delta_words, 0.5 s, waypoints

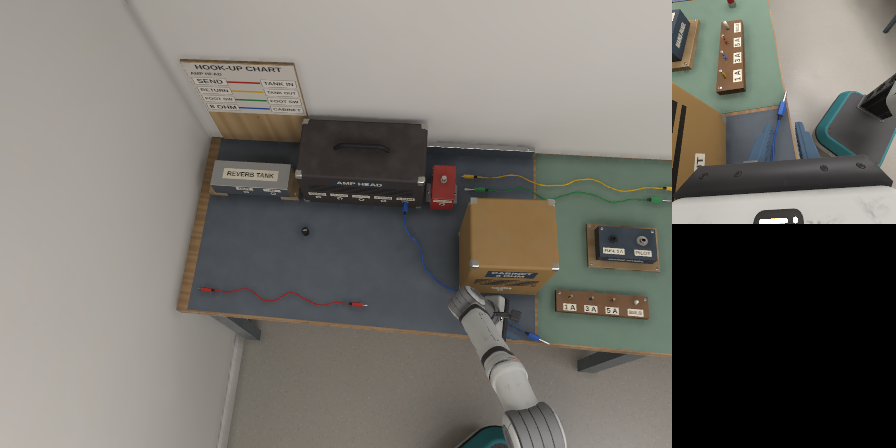R 324 1539 264, 64 76 -15, -20 -3 -98, 32. Base. Camera 1609, -9 93 35, 100 10 0

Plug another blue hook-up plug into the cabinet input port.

R right 55 down 56 near 7 ccw 5 B500500500
